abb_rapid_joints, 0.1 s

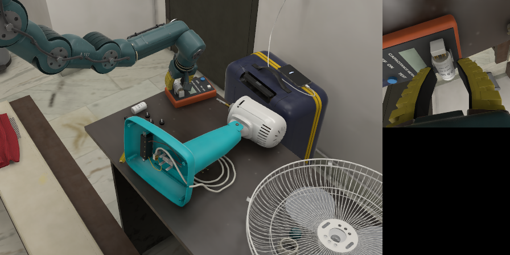R joints -10 36 13 36 25 -79 -73, 531 133 805, 4 43 -90, -98 17 4, 37. Torso joints 342. Base. Camera -161 -921 1764, 43 60 -68, 81 -58 0
MoveAbsJ [-9.6,36.5,13.2,35.6,25.2,-79.3,-73.3], vmax, fine, tool0;
g_MoveTo 37.4;
Set_torso [342.0];
Set_base [0.0,0.0,0.0];

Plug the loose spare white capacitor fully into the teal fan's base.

MoveAbsJ [-9.6,34.7,15.8,37.7,25.1,-82.1,-72.5], vmax, fine, tool0;
g_MoveTo 36.6;
Set_base [0.0,-0.2,0.0];
